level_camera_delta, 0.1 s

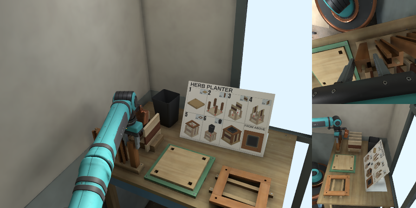R -169 804 940, 0 100 0, -88 0 48, 48. Camera 958, -4 54 84, 100 8 0

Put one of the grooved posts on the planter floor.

R499530500500500500500
